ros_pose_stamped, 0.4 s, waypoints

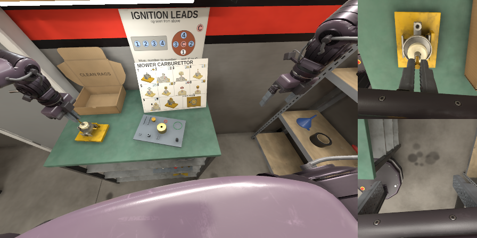R 390 -474 267, 0 0 -100, 0 -100 0, 110. L 547 420 153, 1 0 -100, 95 -30 0, 8. Base. Camera 127 -14 631, 56 -11 -82, -18 -98 0
right_pose: {position: {x: 0.3898, y: -0.4735, z: 0.2672}, orientation: {x: -1.000, y: 0.000, z: 0.001, w: 0.001}}
right_gripper: {position: 0.1100}
left_pose: {position: {x: 0.5474, y: 0.4199, z: 0.1529}, orientation: {x: 0.806, y: 0.592, z: 0.003, w: 0.000}}
left_gripper: {position: 0.0077}
base: {forward: 0.0000, left: 0.0000, turn_left: 0.000}

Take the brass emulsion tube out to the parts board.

right_pose: {position: {x: 0.3899, y: -0.4734, z: 0.2672}, orientation: {x: -1.000, y: 0.000, z: 0.001, w: 0.001}}
left_pose: {position: {x: 0.5344, y: 0.3682, z: 0.1822}, orientation: {x: 0.806, y: 0.592, z: 0.003, w: 0.001}}
left_gripper: {position: 0.0000}
base: {forward: 0.0000, left: 0.0001, turn_left: 0.000}
